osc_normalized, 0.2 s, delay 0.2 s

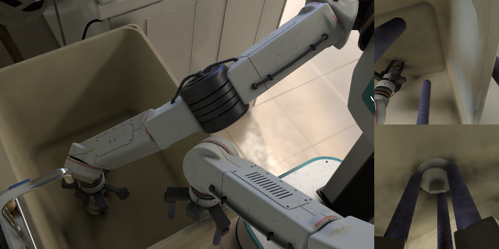R 675 -346 15, 0 0 -100, 0 100 0, 46. L 506 -92 266, 0 0 -100, 0 100 0, 116. Camera 765 198 1215, -31 -45 -83, -87 49 5

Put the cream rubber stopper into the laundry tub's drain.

[0.001, 0.000, -0.002, 0.001, 0.001, 0.007, -0.37, 0.000, 0.000, 0.000, 0.000, 0.000, 0.000, -1.00]
